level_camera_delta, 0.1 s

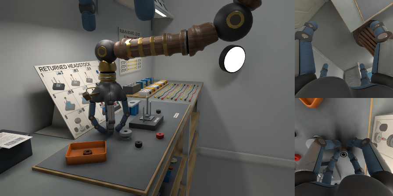R -142 288 738, 0 100 0, -28 0 96, 38, tips 0 -29 179, 28 0 179, 0 29 179, -29 0 179. L -112 -47 249, 0 100 0, 15 0 99, 195, tips 0 110 179, 110 0 179, 0 -110 179, -110 0 179. Base. Camera 322, 0 23 97, 100 0 0

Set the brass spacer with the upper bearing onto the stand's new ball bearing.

R500500500500500500490t500505500i494500500m500495500r506500500 L500500500500500500500 B500500500
